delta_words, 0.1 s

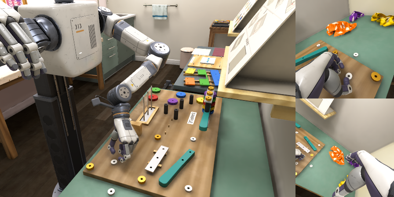R -247 127 379, 0 100 0, 93 0 -36, 96, tips 15 -12 123, 21 106 124, 4 106 125, -13 107 122, -28 104 102. L -114 526 563, -32 91 -26, -64 0 77, 16, tips 17 -25 106, 17 -69 107, 6 -43 74, -10 -40 66, -22 -39 59. Base. Camera 567, 0 46 89, 100 1 0

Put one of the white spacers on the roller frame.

R right 0 L left 9 down 4 near 5 tipnear 1 cw 1 close 1t500499499i500500500m500500500r500500501l500500500 B500500500
